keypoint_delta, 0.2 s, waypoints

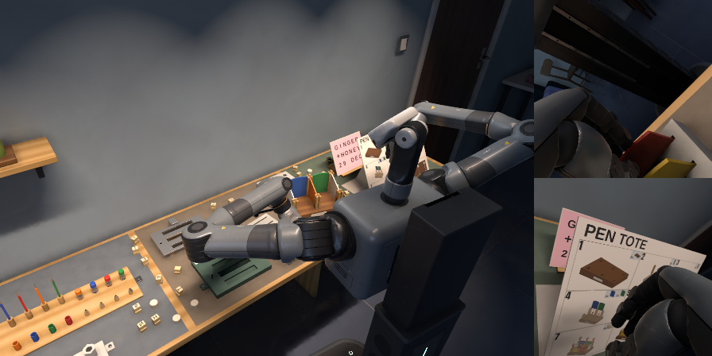R 507 770 1264, 1 100 -1, 11 1 99, 15, tips 17 31 124, 25 63 125, 6 62 125, -13 41 66. L 128 941 965, 24 95 20, -65 0 76, 9, tips 17 -34 124, 24 -58 125, 6 -60 125, -13 -40 67. Base. Camera 1012, 1 57 82, 100 -2 0

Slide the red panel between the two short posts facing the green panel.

R500500500500500496501500505t500500500i500500500m500500500r500500500 L500504500506500494495501507t500495500i499506499m500505500r500500500 B500500500
